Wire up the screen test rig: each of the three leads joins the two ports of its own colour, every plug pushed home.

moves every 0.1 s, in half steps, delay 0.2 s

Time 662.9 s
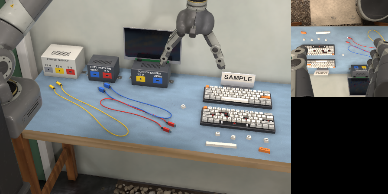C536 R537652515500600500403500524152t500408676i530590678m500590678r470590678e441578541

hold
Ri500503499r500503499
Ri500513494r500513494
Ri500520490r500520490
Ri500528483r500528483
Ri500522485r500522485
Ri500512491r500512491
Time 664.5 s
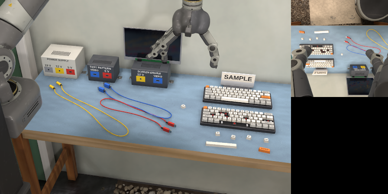C536 R533652517500600500403500524134t500419676i530622660m500577679r470622660e438578542

Rt500507500m500488500
R498500501t500507500m500487500
R498500497497498499500t500508500m500487500
R497500492494496499500t500509500m500488500
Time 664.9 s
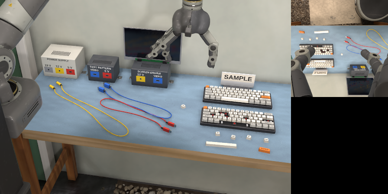C536 R534652517500600500403500524112t500427676i530622660m500563678r470622660e438578543

R494498487493494500500t500509500m500488497
R492496479488492500500t500509500m500488492e488490500
R491494475483488499500t500509500m500487487e484488501
R489492471480484498500t500510500m500487486e482490504
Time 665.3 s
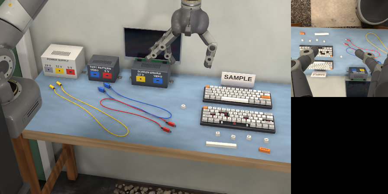C536 R533652514501600495402502520088t500436676i530622660m500547676r470622660e437578543

R488488470478482499500t500510500m500489490e478490506
R488484462474480500500t500510498m500490495e475486506
R491482459471478499500t500511491m500491498e473486505
R493476458468474498500t500512487m500494499e470486505
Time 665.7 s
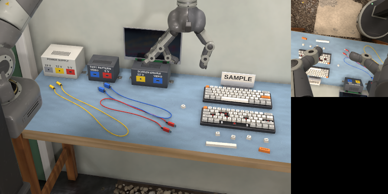C536 R530650507503598480400505507061t500447676i530622660m500531661r470622660e433575544

R494472459467470499500t500512484m500495500e465484505
R495466458465466501500t500512489e464482506
R501460460461462501500t500509494e463482504
R507454465459458502500t500507498e460482504
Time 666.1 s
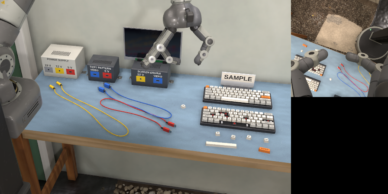C536 R529644497510591459401504484038t500463662i530622660m500524660r470622660e426571544

R512450474459456502500t500505500e459482502
R516448481457452503500t500506501e457482499
R523446491455448504500t500504500m500498499e456480497
R526446505455444504500t500505499i500499500m500493497r500499500e455480495
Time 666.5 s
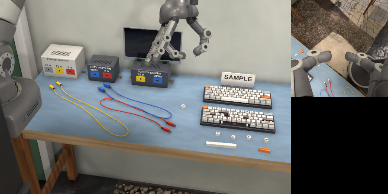C536 R531633490526575440412493453028t500471657i530622660m500522660r470622660e418566544

R532448520455442507500t500500499i500503497m500498499r500503497e454480493
R532452537453438508500t500501501i500505496m500502501r500505496e456480490
R532458555454434510500t500500501i500505496r500505496e454480486
R528468572455432511500i500504496r500504496e456480485
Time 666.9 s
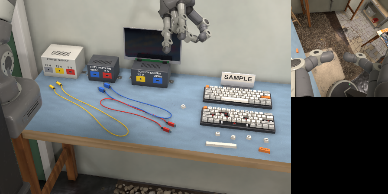C536 R538621492551556435440468426021t500475657i530619662m500519659r470619662e408561542

R522480588455430511500e456480482
R513492605456428513500i500502498r500502498e457480480
R500506618457426515500i500503497r500503497e460480478
R485520624458424516500e463480474
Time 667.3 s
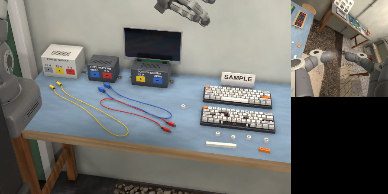C536 R545615510578542453487437423024t500475658i530621660m500522660r470621660e398556538

R470534629459424518500i500504496r500504496e464480473
R451546629458422519500e468480471
R431558632456418520500e468480468
R411566626454418521500i500503497r500503497e471484469
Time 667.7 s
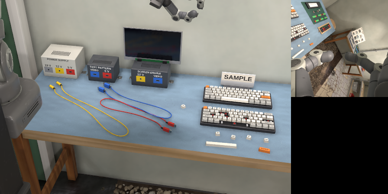C536 R540620539589543489534417455024t500475658i530621660m500522660r470621660e390551532

R397570623451414519500e477484470
R389566632445404513500e485490476
R378566637439396507500e493492481
R372562624440396502500i500503497r500503497e497494488
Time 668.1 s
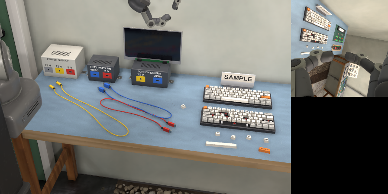C536 R520635567578558524555419519024t500475658i530621661m500522660r470621661e384548527

R367560601443398500500e500494488
R365556574448400499500
R367550552454404498500i500503497r500503497
R375546533456408497500e501494490
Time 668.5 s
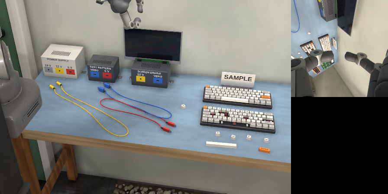C536 R490650593548576544512445583024t500475658i530620662m500522660r470620662e382547524

R384542518460414496500i500503497r500503497e500496493
R396536503463420497500i500506494r500503497e500496493
R408530491466426498500r500503497
R421522486470432497500r500503497
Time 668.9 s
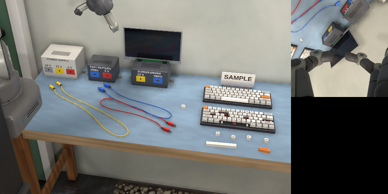C536 R460661599519591538444478580024t500475658i530618663m500522660r470617663e381546521

R433518483473438498500r500504496
R443514481476446499500e503498498
R455510481478452499500r500506495
R467506481483460499500
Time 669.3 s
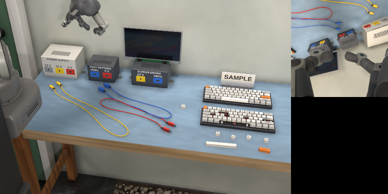C536 R445666595507597525414493551024t500475658i530619662m500522660r470615665e379545521

R472506482486468500500
R477504486488474500500r500505496
R485502491491482501500r500505496
R491502494494490501500r500505496
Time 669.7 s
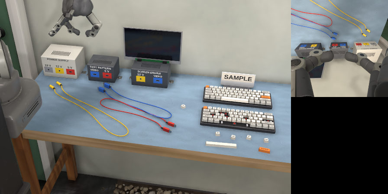C536 R437667590503599514403499524024t500475658i530619662m500522660r470618663e380545520

R496502498497496499500r500504496
R500500500r500503497
R500500500500500500500
hold
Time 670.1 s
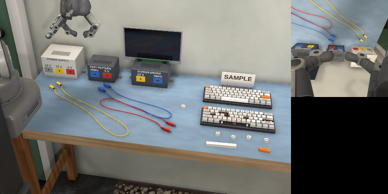C536 R435668589502599510401500517024t500475658i530619662m500522660r470623659e379545520

hold
R500504500e505504497
R500516500e505516497
R502532499e503532501
R502546499e500542504
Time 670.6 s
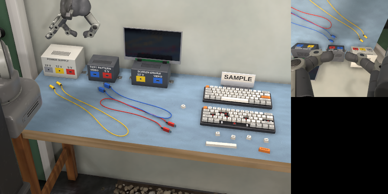C536 R435668589502599510401500517024t500475658i530619662m500522660r470624657e379545520

R500550500e500544507
R500542500e499540503
R500538500e500538500
R500536500e502538499
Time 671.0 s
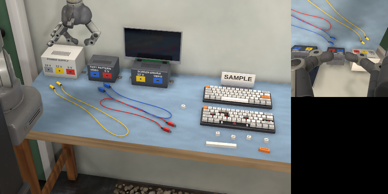C536 R436677589502599510401500517024t500475658i530619662m500522660r470624657e380554521

R500536500e501538497
R500526500e501536490
hold
hold
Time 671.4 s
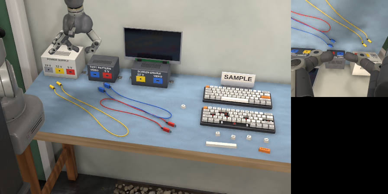C536 R436686589502599510401500517024t500475658i530619662m500522660r470624657e380562521

hold
R500502500
hold
R497504502500498500500
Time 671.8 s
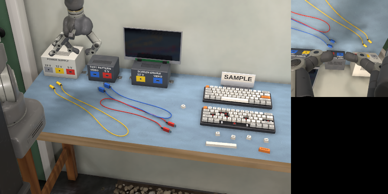C536 R436687589502599510401500517024t500475658i530619662m500522660r470624657e380565519

R483520515499492503500
R467538530500484504500
R454554543500478504500
R444562551499474506500
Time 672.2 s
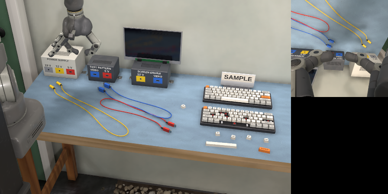C536 R434689591501599510401499514024t500475658i530619662m500522660r470624657e379565521

R441566553499472506500
R442568555499472506500
R441568553500472507500
R439566554500472507500
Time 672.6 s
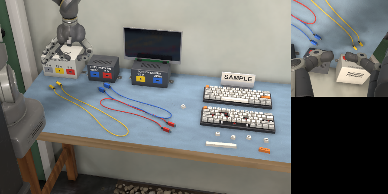C536 R422702601495600508400496495024t500475658i530619662m500522660r470624657e377573534

R439566554499472506500
R439566554499472506500
R446562550499474506500
R453554546499478506500
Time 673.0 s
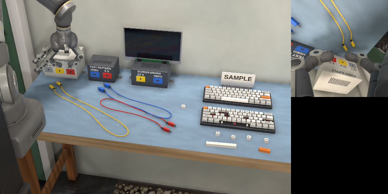C536 R409717613489599505404491474024t500475658i530619662m500522660r470624657e376584548

R461542536500484504500
R474528523501488502500
R487514510
hold
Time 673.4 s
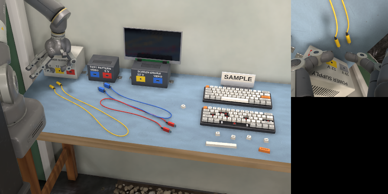C536 R398730623485599500410487458024t500475658i530619662m500522660r470624657e374595557

hold
R502502503498496501500
R513520494498490501500
R524542485498486501500
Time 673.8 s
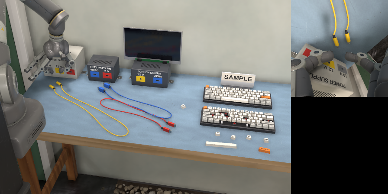C536 R396732624486599501411488457024t500475658i530619662m500522660r470624657e374596558

R524554482497486502500i500503497
R517552485498490501500
R506540491i500506495
R501526497
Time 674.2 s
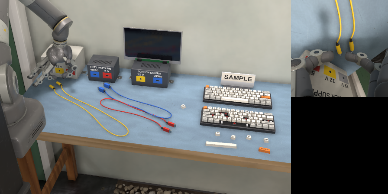C536 R400740622485599499415486450023t500475658i530619662m500522660r470624657e377600562

R502518499e509508506
R502512499
R500506500
hold
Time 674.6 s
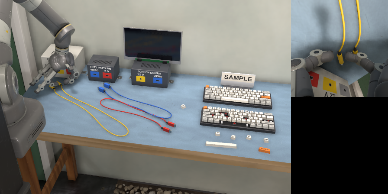C536 R401747621485599499416487448023t500475658i530623658m500522660r470624657e378604564

hold
R499504498t500504501m500495500
hold
Rm500495500
Rt500503501m500495500
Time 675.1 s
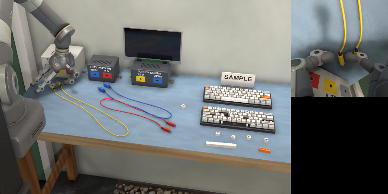C536 R401747621485599499415487448021t500477657i530624657m500521660r470624657e379604564

Rm500495500
Rt500503501m500495500
Rt500503501m500495500
Rt500503501m500495500
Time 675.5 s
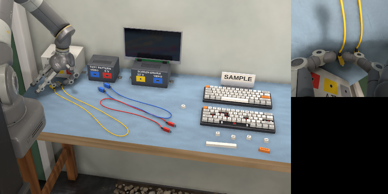C536 R401747621485599499415487448011t500481657i530624657m500515660r470624657e379604564

Rt500504501m500495500
Rt500502499m500495497r500499501
Ri500498501r500497503
Rt500503498i500497502m500493496r500495504
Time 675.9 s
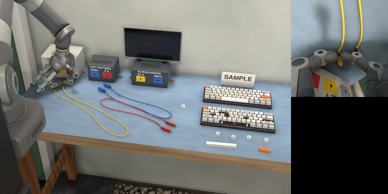C536 R401747621485599499415487448004t500484658i530624657m500511661r470624657e379604564

Ri500497502
Rt500504499i500495504m500493497
Rt500504498m500492496r500496503
Rt500505498i500495504m500491496
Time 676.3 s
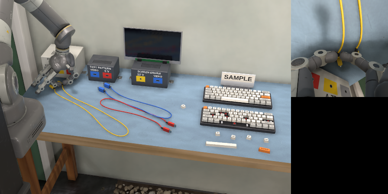C536 R401747621485599499415487448003t500484657i530621660m500510660r470619661e379604564

Ri500496503m500491495r500496503
R497496499
R497486499t500506497i500497502m500489494r500497502
R499470498t500507497i500497502m500489494r500497502
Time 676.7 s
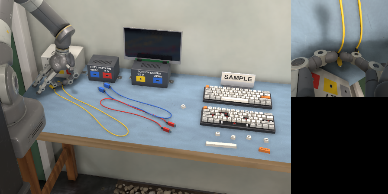C536 R401747621485599499415487448003t500484657i530616664m500510660r470616664e379604564

R501454497t500507496i500496503m500488493r500495503
R518448496498504501500t500508496i500494504r500494504
R549452488495512503500i500493505m500487493r500493504
R580462481493518507500i500492505m500487492r500494504
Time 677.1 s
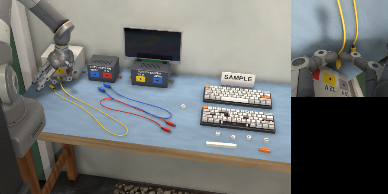C536 R401741620485599499415487448000t500485657i530613666m500508660r470613666e378600562

R597472478494522509500t500509495i500494504m500486492r500495504
R602482474494524509500t500510495i500495503m500485491r500495503
R601486473491526508500i500495503r500493504
R602488474491526508500i500495502
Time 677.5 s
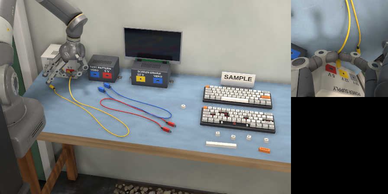C536 R416732617481598497410481460000t500485658i530605671m500508660r470606671e387597560

R604490473494524509500i500496502r500494503
R604494473496524509500i500496502r500495502
R602500472496526509500i500496502
R602504472495526510500e585528492
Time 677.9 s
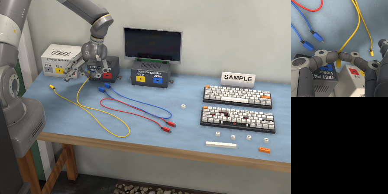C536 R439729611474596496406474479000t500485658i530599674m500508660r470599674e402599561

R604508473495526510500
R605510472496526509500
R602512472498526508500
R597514475498524508500t500511494m500483490
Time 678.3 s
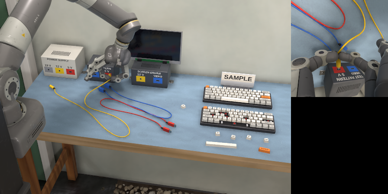C536 R462730604466594499406466500000t500485658i530595676m500508660r470595676e420606560

R593516475499522510500t500510494m500484490r500499500
R571524486500518507500
R538534505499510503500
R510530513t500512493m500481488
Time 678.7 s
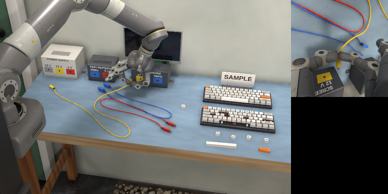C536 R484733599459591504411459518000t500485658i530595676m500508660r470595676e439617556

R500514507t500514491m500478485
Ri500498500m500479486r500500501
R500500500502500499500t500511494i500497501m500484490r500498501
Rt500510494i500499500r500499501
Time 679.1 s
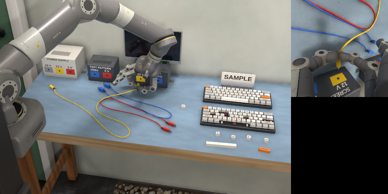C536 R489738600457590505412457522000t500485658i530595676m500508660r470594676e444625555

hold
Ri500513493r500514493
Ri500519489r500519489
Ri500519489r500519489
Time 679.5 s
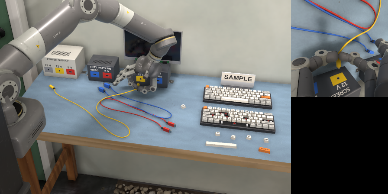C536 R489738600458590506412458522000t500485658i530593677m500507660r470593677e444624555

Ri500517489r500518487
Ri500512491r500514490
Ri500510493r500511491
Ri500507494r500507494
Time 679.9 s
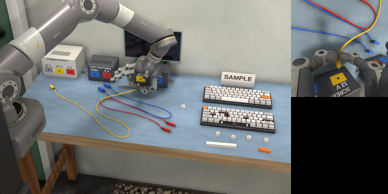C536 R489738600458591506412458522000t500485658i530614665m500507660r470614665e444624555

Ri500505496
hold
hold
R505498520491500501500
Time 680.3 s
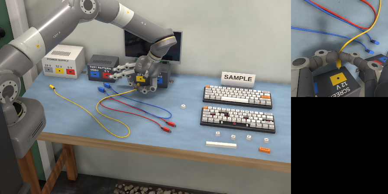C536 R489738600458591506412458522000t500485658i530623659m500507660r470626656e444624555

R510498539483500503500
R509500541485500502500
R506500529
R504498518
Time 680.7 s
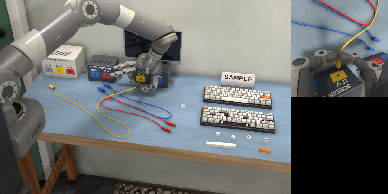C536 R490738604457590500412458524000t500485658i530623659m500507660r470626655e446631556

R502500515
R502502511
R502500511
R503498512
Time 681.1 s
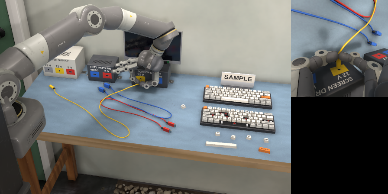C536 R491738609457590497413459526000t500485658i530623659m500507660r470626655e448638556

R502500515
Ri500504496
hold
R501498509
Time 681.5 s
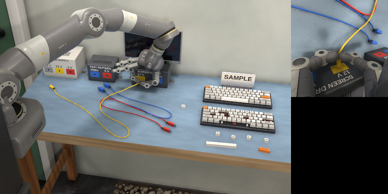C536 R491738610457590497412459525000t500485658i530623659m500507660r470626655e449640556

hold
hold
R501498513
R502498515
R503500517
